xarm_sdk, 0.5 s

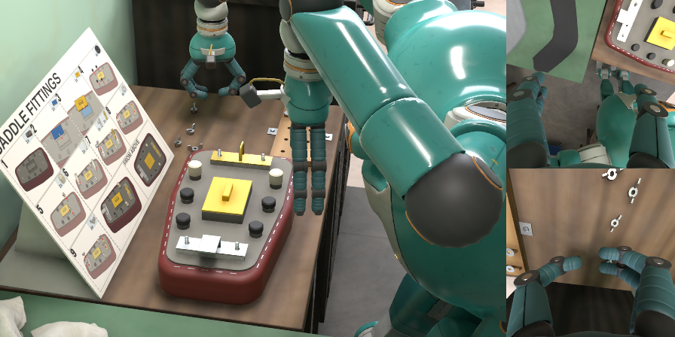R 408 -357 67, 1 -1 -100, 100 -2 1, 21, tips 0 -20 129, 12 18 130, -12 19 130. L 301 250 291, 0 0 -100, 0 -100 0, 126, tips 0 75 145, 12 -74 147, -12 -74 147. Base. Camera 430 1165 912, -6 -83 -56, -100 6 1
right.set_servo_cartesian([408.0, -357.1, 66.8, 179.6, 0.3, 89.0])
right.set_gripper_position(145)
right.move_thumb(0.0, -19.9, 129.4)
right.move_index(11.5, 18.4, 130.2)
right.move_middle(-11.5, 18.8, 130.5)
left.set_servo_cartesian([300.6, 249.9, 290.9, 179.9, -0.1, 0.1])
left.set_gripper_position(850)
left.move_thumb(0.0, 75.1, 145.4)
left.move_index(11.5, -74.1, 146.5)
left.move_middle(-11.5, -74.1, 146.5)
base.move(0.0, 0.0, 0.0)

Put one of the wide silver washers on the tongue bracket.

right.set_servo_cartesian([407.4, -357.1, 66.5, 179.6, 0.3, 89.0])
right.set_gripper_position(146)
right.move_thumb(0.0, -19.7, 129.9)
right.move_index(11.5, 18.7, 130.1)
right.move_middle(-11.5, 19.1, 129.9)
left.set_servo_cartesian([300.7, 249.8, 290.8, 179.9, -0.1, 0.1])
base.move(-19.3, 21.6, -3.9)
